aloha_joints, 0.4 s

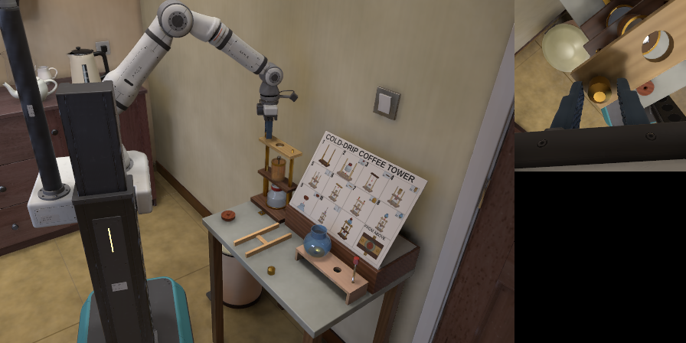R joints 87 35 92 0 53 -166, 95 -576 297, 0 0 -100, -98 19 0, 36. Torso joints 537. Base. Camera -1246 -140 929, 83 -25 -49, -27 -96 3
[1.511, 0.607, 1.613, 0.002, 0.921, -2.896, 0.32, 0.537, 0.000, 0.000, 0.000]

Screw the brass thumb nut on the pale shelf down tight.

[1.510, 0.607, 1.612, 0.002, 0.921, -2.888, 0.15, 0.537, 0.000, 0.000, 0.000]
